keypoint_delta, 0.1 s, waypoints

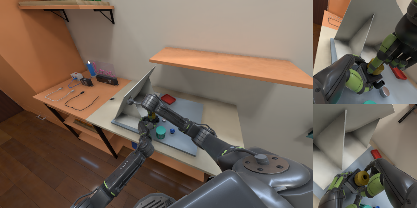R -27 501 449, 0 100 0, 17 0 99, 37, tips 15 11 124, 15 82 125, 7 44 74, -10 40 66, -21 39 59. L -36 551 434, 50 42 76, 83 -1 -55, 60, tips 15 -11 124, 24 -87 125, 6 -86 126, -10 -43 56, -22 -42 51. Base. Head -25 42. Camera 607, 0 67 74, 100 0 0

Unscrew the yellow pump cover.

R499500500503501512497501486t500512500i500488500m500500500r500499500l500500500 L500499500489501507513502492t505454486i498526496m499524495r500501500l500500500 B500500501 E503500
